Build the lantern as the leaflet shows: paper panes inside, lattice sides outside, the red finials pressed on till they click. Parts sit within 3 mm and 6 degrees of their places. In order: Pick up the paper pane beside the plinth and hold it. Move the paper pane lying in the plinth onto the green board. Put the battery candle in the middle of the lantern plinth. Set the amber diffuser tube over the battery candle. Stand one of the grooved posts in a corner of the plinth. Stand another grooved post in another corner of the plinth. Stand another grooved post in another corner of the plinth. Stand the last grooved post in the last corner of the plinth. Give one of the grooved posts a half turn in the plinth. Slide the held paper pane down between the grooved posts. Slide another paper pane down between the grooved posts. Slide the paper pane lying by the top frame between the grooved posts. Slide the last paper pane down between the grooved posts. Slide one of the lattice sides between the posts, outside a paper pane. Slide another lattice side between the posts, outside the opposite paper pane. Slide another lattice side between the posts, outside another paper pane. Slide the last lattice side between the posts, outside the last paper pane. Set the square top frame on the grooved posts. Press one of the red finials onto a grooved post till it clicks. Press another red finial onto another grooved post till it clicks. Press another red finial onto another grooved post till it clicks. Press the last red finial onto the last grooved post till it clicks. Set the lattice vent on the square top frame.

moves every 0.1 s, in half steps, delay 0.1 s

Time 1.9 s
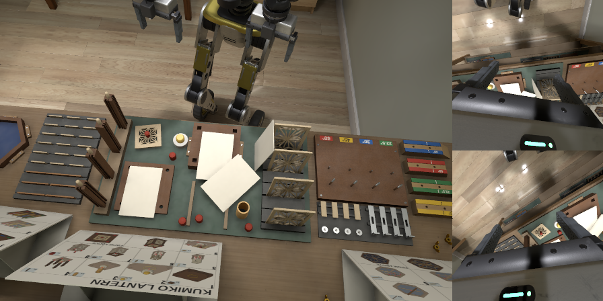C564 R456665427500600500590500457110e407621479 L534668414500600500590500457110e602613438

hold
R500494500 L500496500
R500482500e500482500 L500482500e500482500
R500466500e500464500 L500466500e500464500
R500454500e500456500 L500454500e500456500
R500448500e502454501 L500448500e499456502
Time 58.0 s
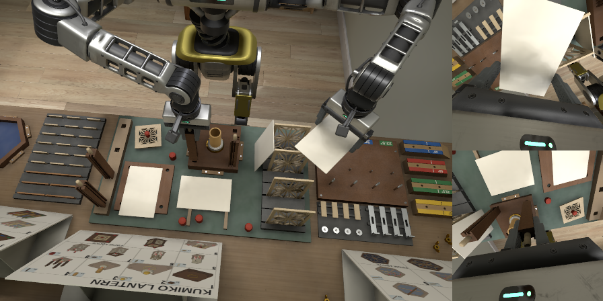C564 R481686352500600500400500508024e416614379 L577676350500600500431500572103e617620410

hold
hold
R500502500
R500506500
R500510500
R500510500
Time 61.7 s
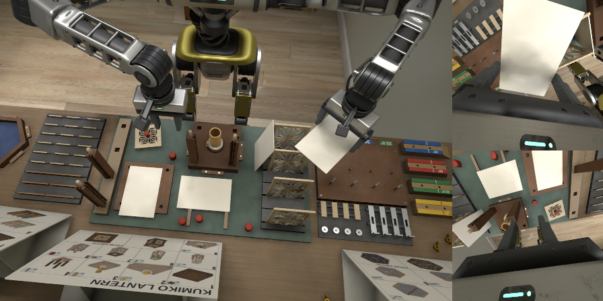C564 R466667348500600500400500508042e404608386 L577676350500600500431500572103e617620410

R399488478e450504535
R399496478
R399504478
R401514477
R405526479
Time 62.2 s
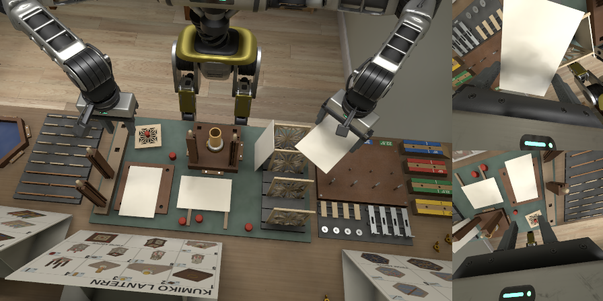C564 R438665342500600500400500508042e390611396 L577676350500600500431500572103e617620410

R413540481
R431550484
R455556490
R476552494
R488542496
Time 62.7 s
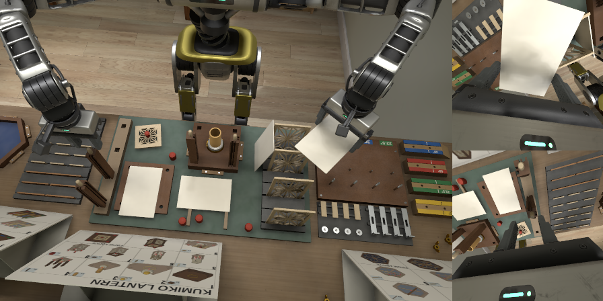C564 R418676338500600501400500507042e383618401 L577676350500600500431500572103e617620410

R496524500e500500500
Re500498500
hold
hold
R499518502500502500500
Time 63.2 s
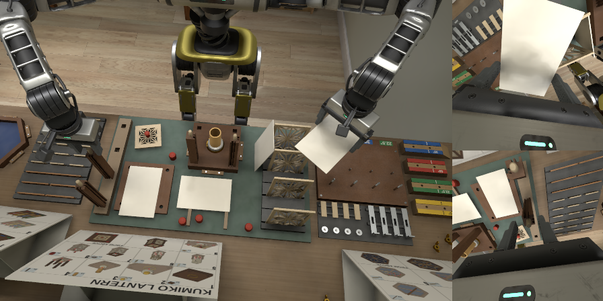C564 R416682337500600500400500508042e382620401 L577676350500600500431500572103e617620410

R496536503500506500500
R497542501
R500536500
R502534501
R500532500
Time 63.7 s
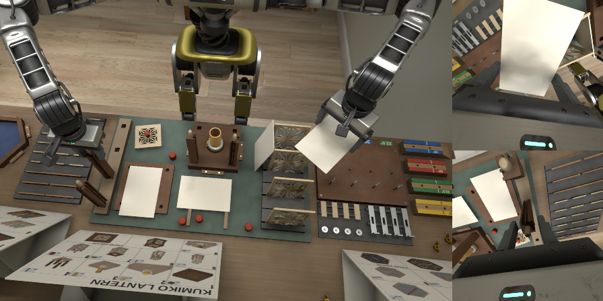C564 R416690338500600500401500510042e382623400 L577676350500600500431500572103e617620410

R500520500
R500506500
hold
R500500500501500498460
R500500500501500498460
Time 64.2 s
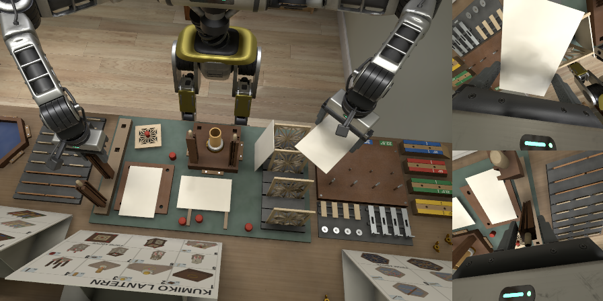C564 R416694338500600500401500510042e382625400 L577676350500600500431500572103e617620410

R500500500500500500463
R500500500
hold
hold
R500476500
R500452500
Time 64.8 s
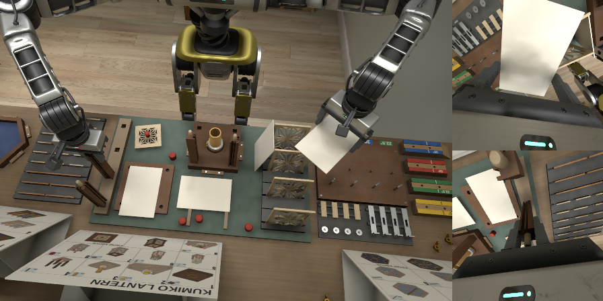C564 R416694338500600501401500510024e382625400 L577676350500600500431500572103e617620410

R502440501500498500500e502472505
R510444507500492500500
R535452523500470500500
R563464540500446500500
R579474551500436500500
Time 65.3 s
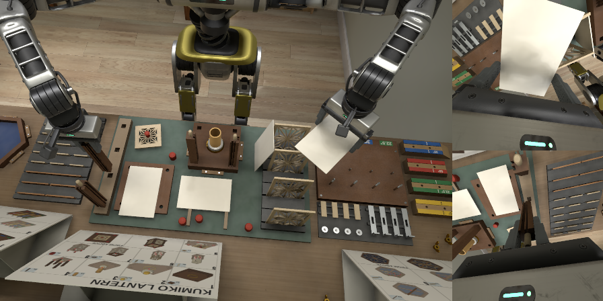C564 R419681340500600500400500500024e382619401 L577677350500600500431500572103e617620410

R585484557500436500500
R586490555500440500500
R586496555500440500500e521484482
R588498556501442498500
R587500557503442499500
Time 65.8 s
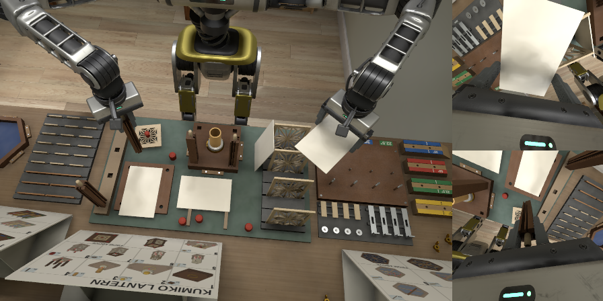C564 R442676355500600499417499444024e385616399 L577677350500600500431500572103e617620410

R587502557502442501500
R588506556500444500500
R586510555501444498500
R585512554501446498500e557494460
R578514550501450498500e560492464
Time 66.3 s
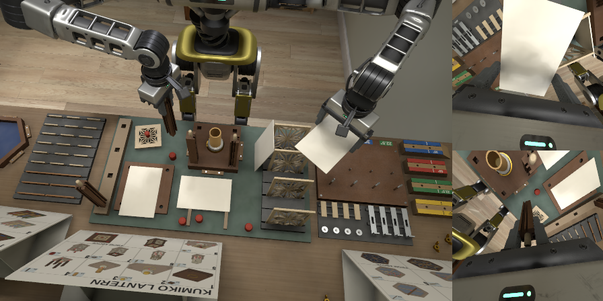C564 R466678370499600500458500409024e397614389 L577676350500600500431500572103e617620410

R569518545500456500500
R552524534500468500500
R537526524501482498500
R520526513501492498500
R508522506
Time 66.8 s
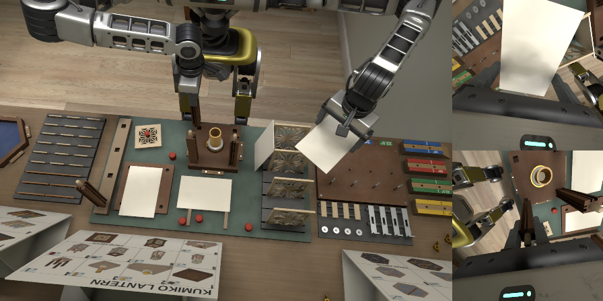C564 R482683381500600500492500400024e412614381 L577677350500600500431500572103e617620410

R502512501
hold
hold
R498500499
R497504496500502500500
R497508496500504500500
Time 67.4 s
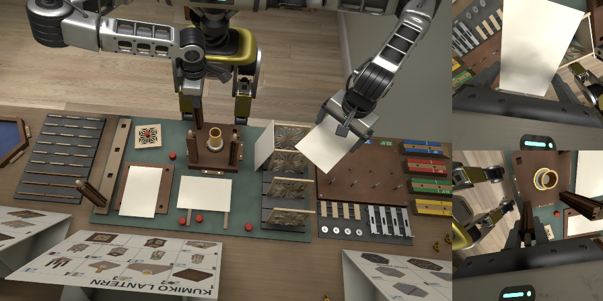C564 R483686382500600500493500400024e413615380 L577677350500600500431500572103e617620410

R497508496
R498508499
R500510500
R500510500
R500510500
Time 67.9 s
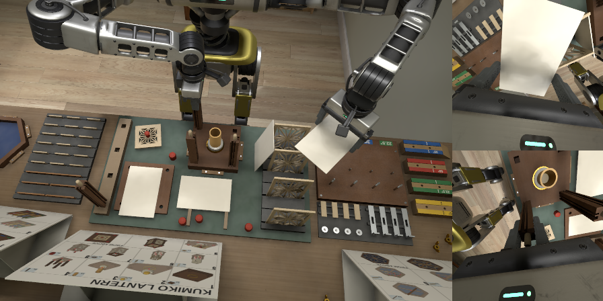C564 R483688381500600500491500400024e413617379 L577676350500600500431500572103e617620410

R500510500
R500510500
R500510500
R500510500
R500510500
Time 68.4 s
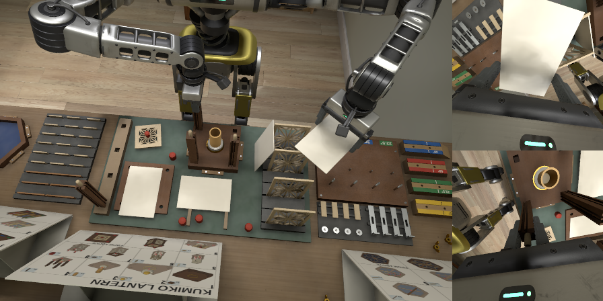C564 R483691381500600500491500400024e413618379 L577676350500600500431500572103e617620410

hold
R500500500
hold
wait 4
R500500500500500500514
hold
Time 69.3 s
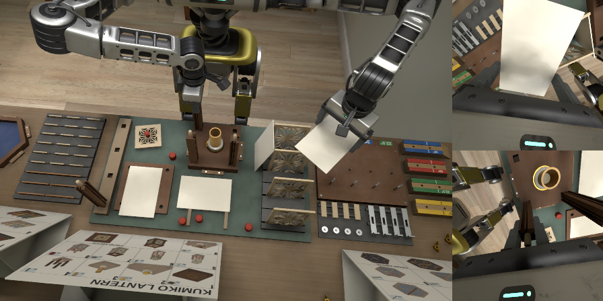C564 R483692381500600500491500400024e413619379 L577677350500600500431500572103e617620410

hold
hold
hold
hold
hold
R500468500
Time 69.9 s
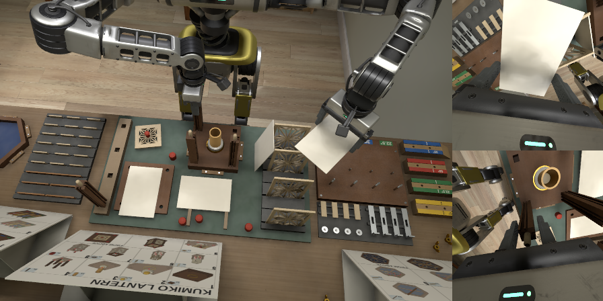C564 R483692381500600500491500400038e413619379 L577676350500600500431500572103e617620410

R500436500
R500422500
R496426495500500500504
R476436476
R455448456
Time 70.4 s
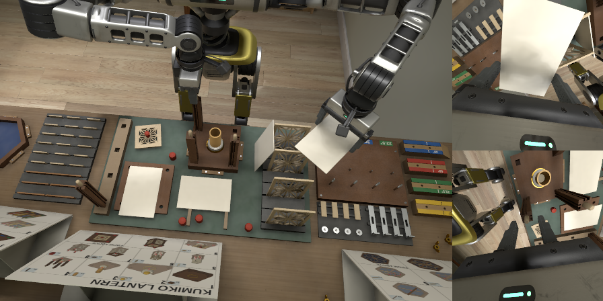C564 R482675380500600500492500400042e411612382 L577677350500600500431500572103e617620410

R437462439
R428472430
R425478428
R425482428e462504525
R424488426
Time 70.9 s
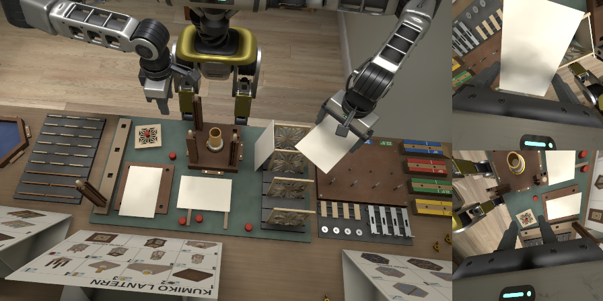C564 R464666363501600500491500400042e398612389 L577676350500600500431500572103e617620410

R422490425
R424494426
R424496426
R424502426499498502500
R423506428
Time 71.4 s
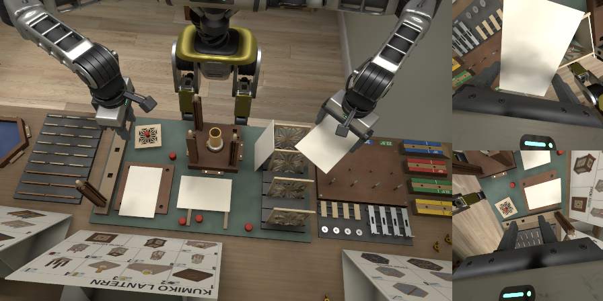C564 R443664342500600501492501400042e392615393 L577677350500600500431500572103e617620410

R424512426
R426518427
R427528428
R432538432
R446548444
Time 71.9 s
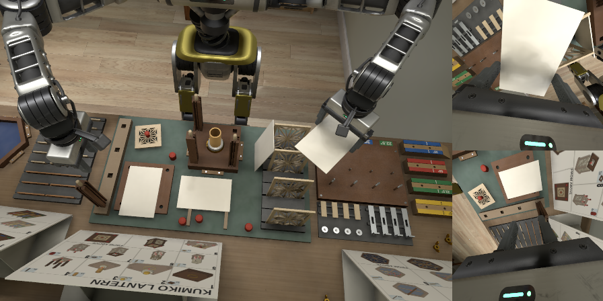C564 R422669323500600501492501400042e394620389 L577676350500600500431500572103e617620410

R462552460
R478550477
R490542488
R498526495
hold
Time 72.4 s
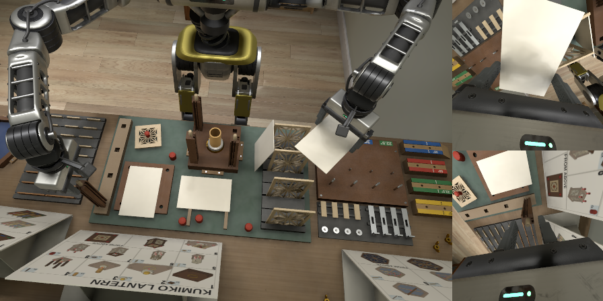C564 R414682315500600500492500400042e398626385 L577676350500600500431500572103e617620410

hold
hold
R497518501
R495536502
R495542502
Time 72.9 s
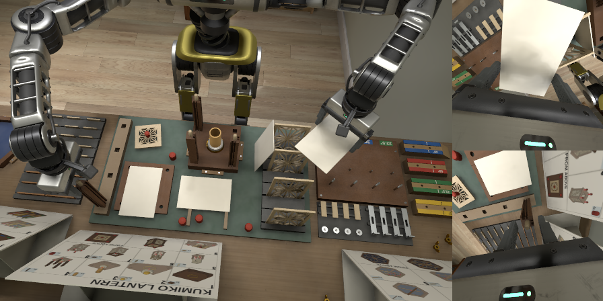C564 R414685315500600500492500400042e397627385 L577676350500600500431500572103e617620410

R499538502
R502536501
R500532500
R500520500
R500508500
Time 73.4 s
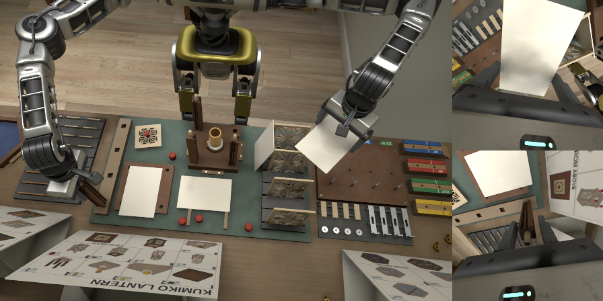C564 R414694315500600500492500400042e397632385 L577677350500600500431500572103e617620410

hold
R500500500500500500460
R500500500500500500460
R500498500500500500469
hold
